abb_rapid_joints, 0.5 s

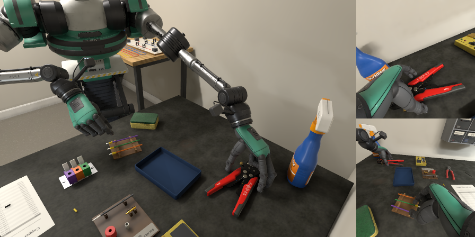R joints 61 50 -70 122 36 -57 87, 483 -30 70, 1 50 -87, 100 -3 0, 6, tips 15 32 124, 16 62 126, 6 43 74, -10 40 66, -21 39 60. L joints 79 12 -39 14 45 -38 21, 783 266 16, 15 -27 -95, -94 -34 -5, 85, tips 15 3 125, 24 -97 125, 6 -97 125, -10 -40 66, -21 -39 60. Torso joints 225. Base. Camera 1059 -67 457, -76 36 -54, 43 90 0
T_ROB_R: MoveAbsJ [60.8,50.5,-69.9,122.5,35.6,-57.1,87.0], vmax, fine, tool0;
T_ROB_R: g_MoveTo 6.0;
T_ROB_R: Set_thumb [15.2,31.6,124.1];
T_ROB_R: Set_index [15.7,61.7,125.6];
T_ROB_R: Set_middle [5.9,43.4,74.2];
T_ROB_R: Set_ring [-9.9,40.2,66.3];
T_ROB_R: Set_little [-21.3,38.9,59.8];
T_ROB_L: MoveAbsJ [78.6,11.8,-39.3,14.2,44.9,-38.3,20.7], vmax, fine, tool0;
T_ROB_L: g_MoveTo 84.5;
T_ROB_L: Set_thumb [15.4,3.0,124.5];
T_ROB_L: Set_index [23.9,-96.5,125.3];
T_ROB_L: Set_middle [5.8,-96.5,125.3];
T_ROB_L: Set_ring [-9.7,-40.0,66.2];
T_ROB_L: Set_little [-21.5,-39.1,59.7];
Set_torso [224.9];
Set_base [0.0,0.0,0.0];

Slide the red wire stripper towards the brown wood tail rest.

T_ROB_R: MoveAbsJ [60.8,50.3,-69.9,122.4,35.5,-57.0,87.0], vmax, fine, tool0;
T_ROB_R: Set_thumb [15.2,32.2,123.9];
T_ROB_R: Set_index [15.9,61.8,125.0];
T_ROB_R: Set_middle [5.8,43.3,74.9];
T_ROB_R: Set_ring [-10.2,40.2,66.6];
T_ROB_R: Set_little [-21.0,39.0,59.9];
T_ROB_L: MoveAbsJ [79.7,10.6,-38.7,10.9,45.6,-36.9,18.8], vmax, fine, tool0;
T_ROB_L: g_MoveTo 76.3;
T_ROB_L: Set_thumb [15.0,-1.9,124.3];
T_ROB_L: Set_index [23.9,-91.6,125.3];
T_ROB_L: Set_middle [5.8,-91.5,125.3];
T_ROB_L: Set_ring [-9.8,-39.9,66.6];
T_ROB_L: Set_little [-21.5,-39.1,60.0];
Set_base [0.1,-0.1,0.0];
